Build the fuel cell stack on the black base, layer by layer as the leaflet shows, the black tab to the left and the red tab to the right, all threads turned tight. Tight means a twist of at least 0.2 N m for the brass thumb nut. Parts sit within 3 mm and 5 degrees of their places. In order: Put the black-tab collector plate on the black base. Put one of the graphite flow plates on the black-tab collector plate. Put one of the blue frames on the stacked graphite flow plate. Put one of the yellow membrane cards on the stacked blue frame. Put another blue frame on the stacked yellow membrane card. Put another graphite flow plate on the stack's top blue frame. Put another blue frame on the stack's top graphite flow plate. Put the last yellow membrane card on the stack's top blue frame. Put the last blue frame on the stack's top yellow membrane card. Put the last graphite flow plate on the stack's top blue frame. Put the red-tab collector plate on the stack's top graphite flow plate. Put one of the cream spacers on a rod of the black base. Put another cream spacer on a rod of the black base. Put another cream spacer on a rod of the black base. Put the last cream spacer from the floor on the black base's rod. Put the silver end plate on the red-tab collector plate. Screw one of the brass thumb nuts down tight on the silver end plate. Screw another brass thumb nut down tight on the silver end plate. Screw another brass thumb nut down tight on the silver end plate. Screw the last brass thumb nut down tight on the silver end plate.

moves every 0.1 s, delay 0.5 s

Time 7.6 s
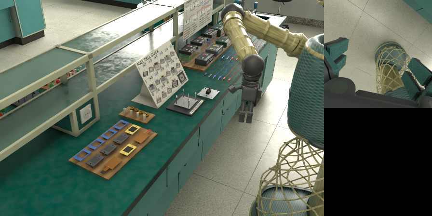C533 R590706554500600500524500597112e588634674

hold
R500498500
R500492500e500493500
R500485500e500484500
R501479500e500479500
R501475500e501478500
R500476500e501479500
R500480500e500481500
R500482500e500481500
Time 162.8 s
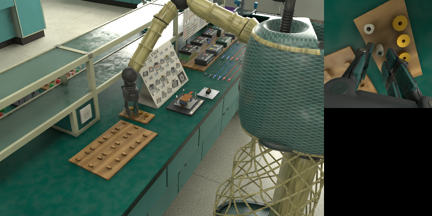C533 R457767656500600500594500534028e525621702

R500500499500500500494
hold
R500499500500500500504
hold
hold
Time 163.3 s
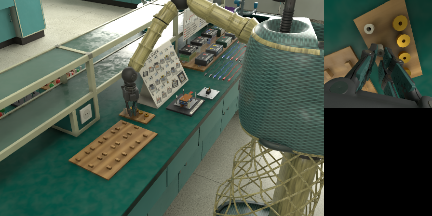C533 R457767656500600500594500534014e525621702

hold
hold
R500488499
R500474499
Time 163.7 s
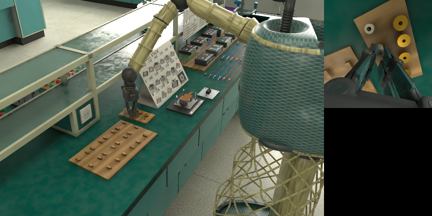C533 R457767656500600500594500534014e525621702

R502461500
R506455502500499500500e518471507
R518461507500494500500
R533472512500489499500
R543485517500487499500
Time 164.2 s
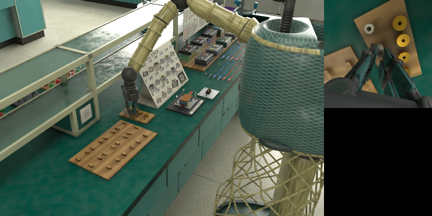C533 R457765656500600500594500533014e526620702

R546494519500486499500e530486525
R548499519500485499500
R548500518501485499500
R548501518501485499500
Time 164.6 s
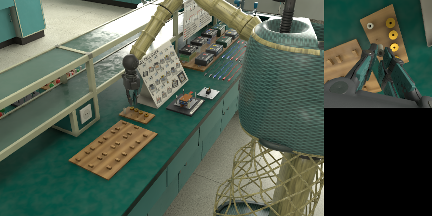C533 R460748657499600500593501537014e534607706

R548501519500485499500
R548501520500485499500e534494523
R548500519500485499500
R547500518501485499500
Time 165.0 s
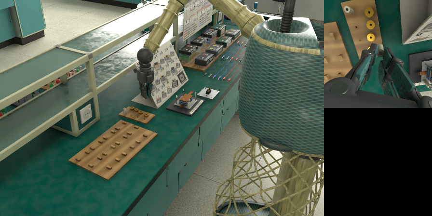C533 R480744666499600499583501556014e548601718

R547500518501485500500
R548500519500485500500
R548501519500485499500
R548501519501485499500
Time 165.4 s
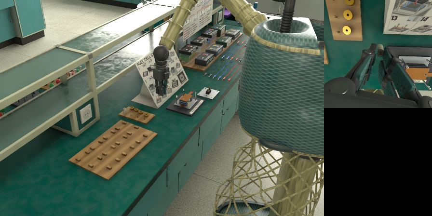C533 R501744674500600500568501574014e563598729

R547500518501485499500
R547500518501485499500
R545502517501486499500
R535506514501490499500
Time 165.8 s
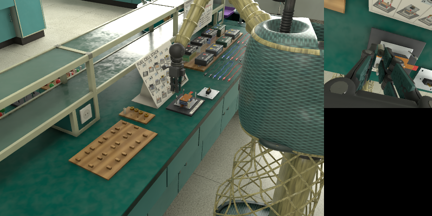C533 R522744682499600499549501587014e582597740

R522508509501493499500
R509506504
hold
hold
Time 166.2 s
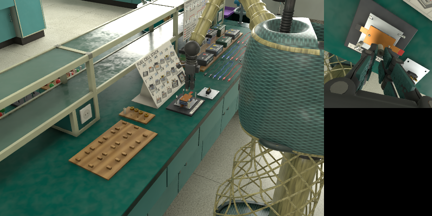C533 R543744691499600499528501596014e603598748

R501499500
hold
hold
R499502499
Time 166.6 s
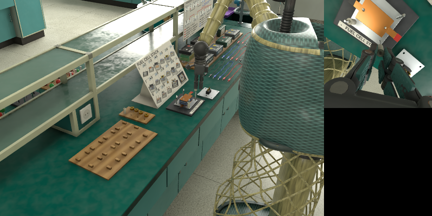C533 R554746695500600499516501599014e612599750

R499505499
R500506500
R500506500
R501506499
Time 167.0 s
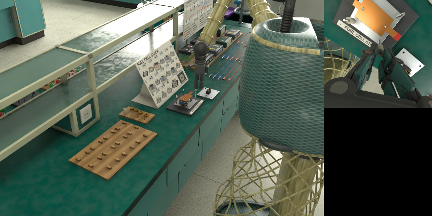C533 R554746695500600500517500599014e612598750

R500506499
R500504500
R500501500
hold
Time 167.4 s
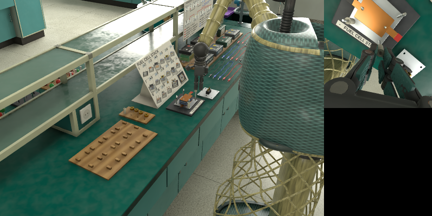C533 R554748695500600500517500599014e611600750

hold
R500509499
R500518500e491518506
R500523500e490522508
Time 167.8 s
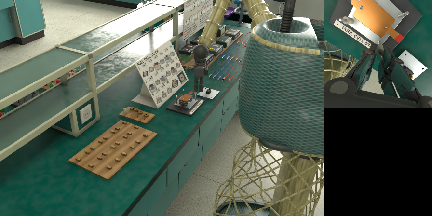C533 R554751695500600500517500599014e610602751

R500524500e489522507
R500518499e493518506
R500511500500500500510e496512503
R500504500e500505502
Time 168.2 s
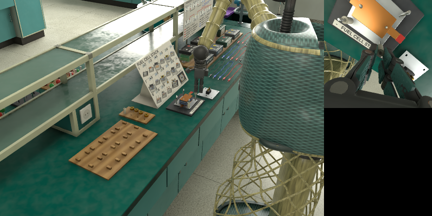C533 R554753695500600500516500599014e608603752

hold
hold
R500500499
hold
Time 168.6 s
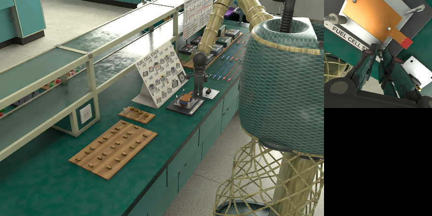C533 R554762695500600500516500599014e604612755

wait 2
R500488500
R499475499
R491467494501501500500e504473489
R482467489501503500500e496476488
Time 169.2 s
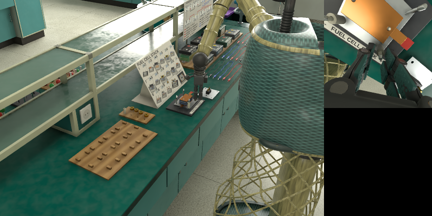C533 R554763695500600499516501599024e604614755

R469479483500506500500
R458492479500507500500
R454499477500508499500
R453499476499508500500
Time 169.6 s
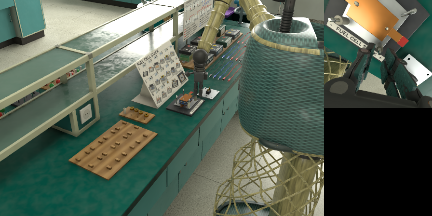C533 R553756695500600499517501599024e606608753

R454499476499508501500
R454500478499508501500
R452500479499508501500
R451500480500508501503
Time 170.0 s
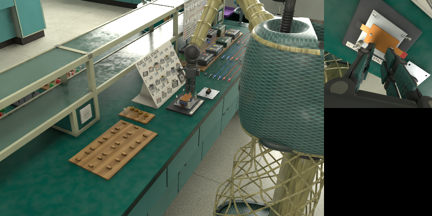C533 R539748687500600501525499597024e596601748

R451500482500508501503
R451500484499509501500
R451500487499509500500
R450500490500508500500
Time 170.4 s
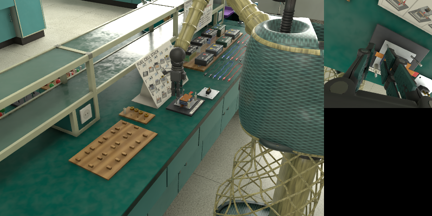C533 R518748677500600500537500593024e575601738

R449500492500508501500
R449500494500508501500
R450500498500508501500
R450501501500508501500
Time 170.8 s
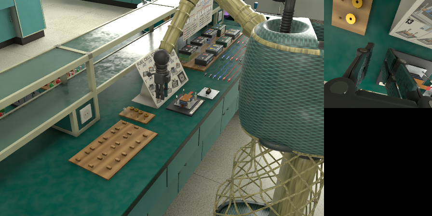C533 R497748670501600500549500587027e558603729

R449503502500508501500e477516484
R450506502500508501500e476518482
R453514502500508501500e476523483
R461522502500506501500e477527484
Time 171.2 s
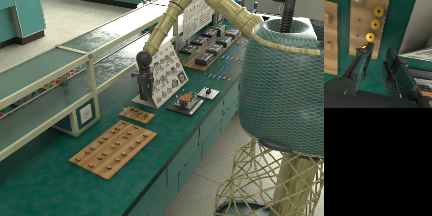C533 R474748666501600500559499581027e546608721

R476525502500503502500
R491523501
R499513501501501501500
hold
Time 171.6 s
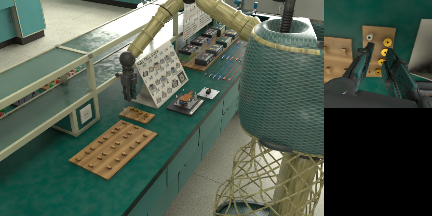C533 R452750667501600500569499572027e536616714

hold
hold
R500507500
R500513500
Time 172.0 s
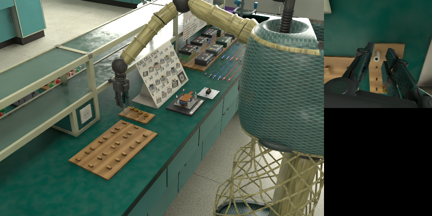C533 R443760668500600500572500569027e528627709

R500514500
R500512500
R500507500
R500503499
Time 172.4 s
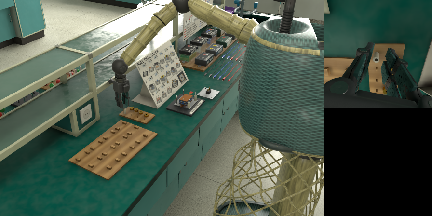C533 R443761668500600500572500569027e527627709

R500501499
hold
R500500500500500500482
hold
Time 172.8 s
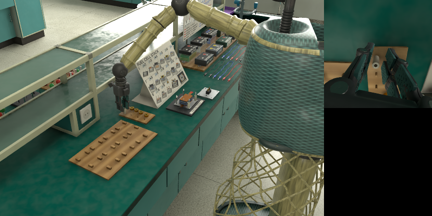C533 R443767668500600500573500569027e526631708

hold
hold
hold
R500499499500500500495
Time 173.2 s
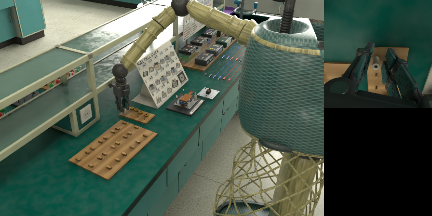C533 R443767668500600500572500569027e526632708

hold
hold
R501500500
R501498500
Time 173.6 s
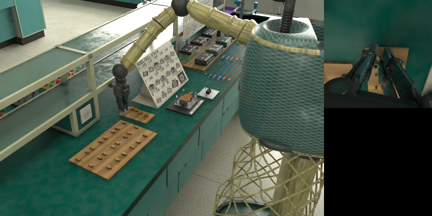C533 R443767668500600500572500569013e526632708

R500487500
R500473499
R503458499e513471505
R509452500e517466507
R525460500e523467513
R541475499e527469516
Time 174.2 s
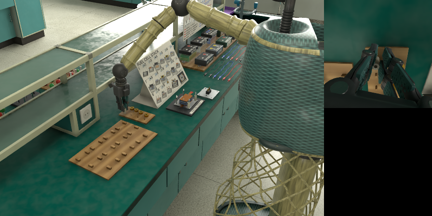C533 R443767668500600500572500569013e526631708

R550488500e527474517
R553496500e526479517
R554500503e526482517
R555501507e528484517
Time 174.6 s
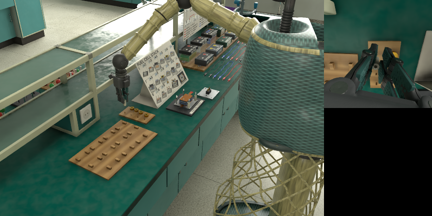C533 R444751668499600500572500569013e531620711

R554500511e530486519
R552500516e533489522
R549501522e535491523
R548501527e539494525
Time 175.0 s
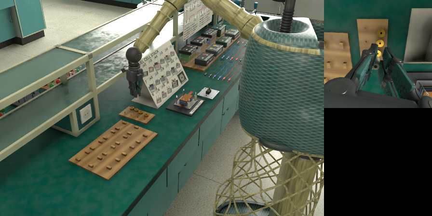C533 R465743668499600500572501569013e543608718

R545500530e542496526
R543500534500500499500e545499526
R541501537e547502526
R539501538e549504525
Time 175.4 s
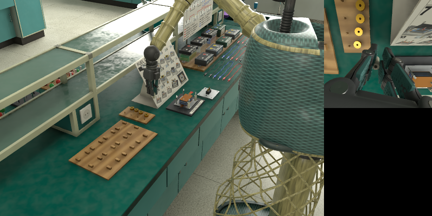C533 R488743673499600500572501569013e557601726

R538501539e551505523
R536502538e550507520
R528505528e536507514
R518509518e518506508
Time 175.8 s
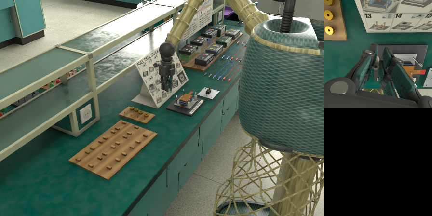C533 R508743686499600499572501569013e576599738

R507507509e506503503
Re501501501
hold
R501499500
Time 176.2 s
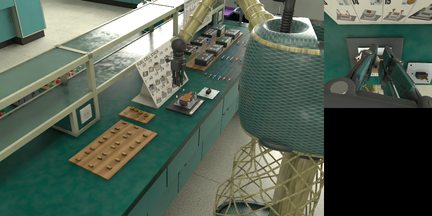C533 R525744703499600499572501569013e599602749

hold
R499502500
R499505500
R500506500
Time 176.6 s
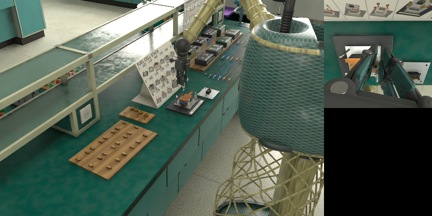C533 R530747708500600500572500569013e604604751

R500506499
R500506499
R500506499
R500504499
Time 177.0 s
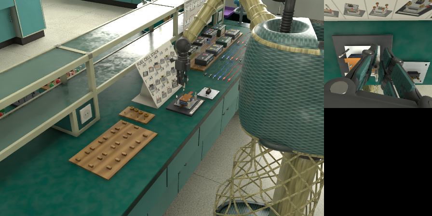C533 R530747709500600500572500569013e604604751

hold
hold
R500508500
R500518500
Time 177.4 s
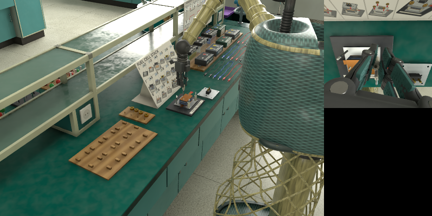C533 R530750709500600500572500569013e602606751

R500524500
R500524500
R500517499
R501510499500500500511
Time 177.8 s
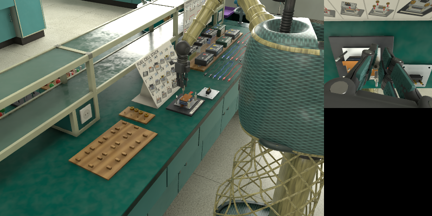C533 R530751709500600500572500569013e601606751

R501505499
hold
hold
R500499500
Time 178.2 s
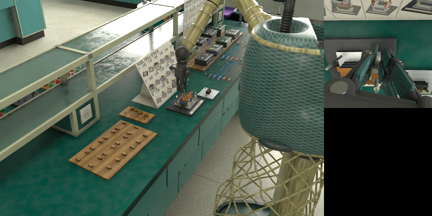C533 R530760709501600500572500569013e595611752

hold
hold
hold
R500486499
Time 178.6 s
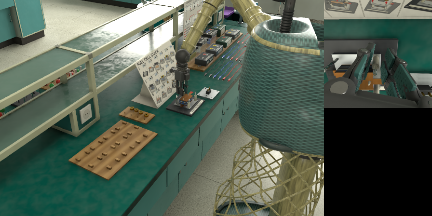C533 R530763709501600500572500569024e593613752

R500472497500500500504
R502464488499501500500
R505465477499503498510
R508478463499505496500
R510492451498507495509
R512499446497507494500
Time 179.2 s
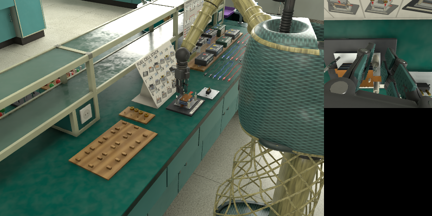C533 R530759709500600500572500569025e595611752

R513500445497507494509
R513500445497508495500
R512500444497508495510
R512500444498507494500
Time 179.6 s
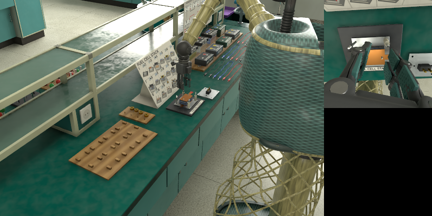C533 R533747696503600498576499565042e598603749

R512501445498507494509
R513501444497508495500
R513500445497508495509
R512500445497507494500
